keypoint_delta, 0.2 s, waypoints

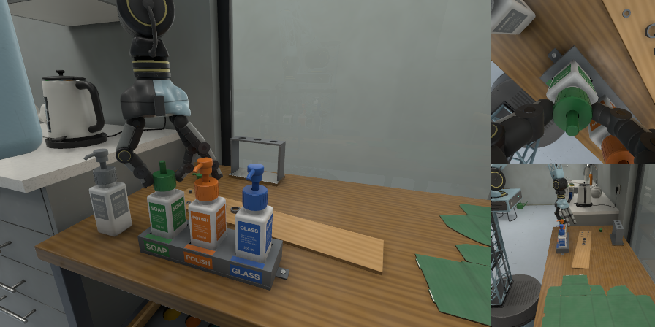R -160 172 447, 0 100 1, 91 0 42, 36, tips 0 -32 176, 30 108 171, 0 28 177, -30 98 175. Base. Camera 339, 0 32 95, 100 0 0

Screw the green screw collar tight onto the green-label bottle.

R501502500496500498504500502t500499500i500500500m500501500r500501500 B500500500
